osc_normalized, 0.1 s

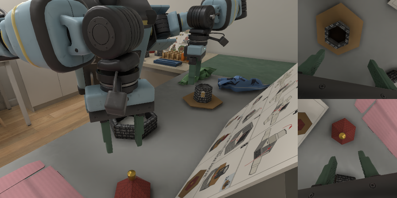R 637 -92 104, -2 0 -100, -5 -100 1, 48. L 382 253 114, 1 -1 -100, 69 -73 2, 96. Base. Camera 919 -150 337, -84 33 -44, 38 93 -1

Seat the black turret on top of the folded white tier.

[0.051, 0.000, -0.020, 0.000, 0.000, 0.000, 0.12, -0.018, 0.061, -0.015, -0.005, -0.007, 0.061, -0.75, 0.000, 0.000, 0.000]
